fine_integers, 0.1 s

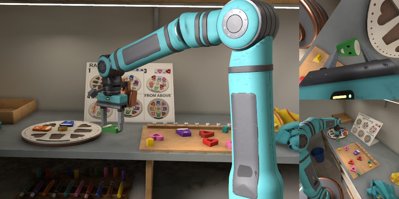R 280 548 66, 1 0 -100, 17 99 0, 68. Camera -779 -64 404, 90 39 -19, 40 -92 2
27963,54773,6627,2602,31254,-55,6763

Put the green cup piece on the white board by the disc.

24333,63474,6471,9464,30002,44,5791
